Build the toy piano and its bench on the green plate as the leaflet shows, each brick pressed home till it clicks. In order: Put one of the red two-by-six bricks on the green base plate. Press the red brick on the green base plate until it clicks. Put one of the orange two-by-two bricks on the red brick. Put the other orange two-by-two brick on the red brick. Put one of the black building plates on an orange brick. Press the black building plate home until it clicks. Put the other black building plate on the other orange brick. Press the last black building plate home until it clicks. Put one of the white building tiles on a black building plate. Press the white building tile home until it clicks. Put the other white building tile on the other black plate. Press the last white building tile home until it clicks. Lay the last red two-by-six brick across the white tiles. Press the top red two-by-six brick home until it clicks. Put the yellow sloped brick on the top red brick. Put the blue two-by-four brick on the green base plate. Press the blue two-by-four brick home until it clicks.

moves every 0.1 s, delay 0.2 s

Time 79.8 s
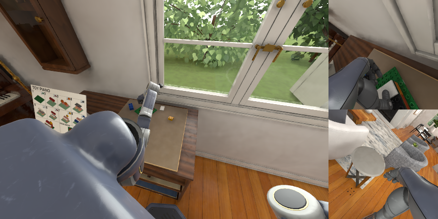C543 R632589208502600501502501400096t515488623i521606624m504606625r487607622l472604602e580593257 L462646418500600499576499435019t517477607i517429608m506457574r490461564l478460557e469618327 E548543

L499513497
L499515497498500500500l501501501
L498517497t499501502
L497517497t499502504
L497516497
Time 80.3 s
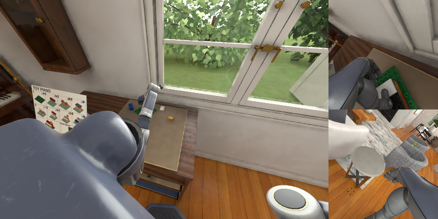C543 R632589208502600501502501400096t515488623i521606624m504606625r487607622l472604602e580593258 L463647419499600499576500435017t517475604i517429608m506456574r490460566l478461559e468618328 E548543

L497512498
L497506499500500500500t500504506
L497501499501500500500
L497497499t500504505
L498494499501500500500
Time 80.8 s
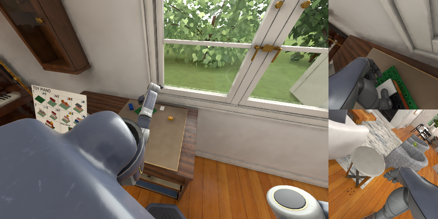C543 R632589208502600501502501400096t515488623i521606624m504606625r487607622l472604602e580593258 L463647419500600499576499435018t517475605i517429608m506456574r491460566l479461559e468618328 E548543

L499491499
Lt499500499
L500496499t500498497
hold
hold
